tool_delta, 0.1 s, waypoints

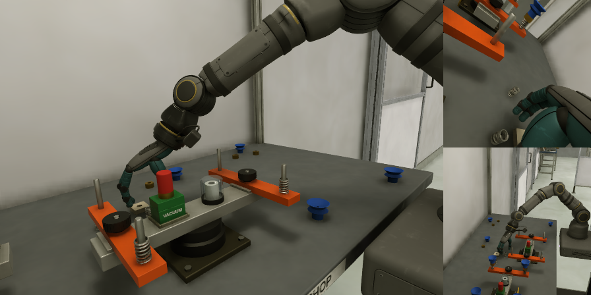R -154 204 455, 0 100 0, -99 0 -11, 55, tips 13 5 105, 17 73 106, 3 72 105. Base. Camera 247, -1 23 97, 100 6 0

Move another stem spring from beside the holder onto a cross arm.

R500501521500500500480t500512500i500489500m500488500 B500499500
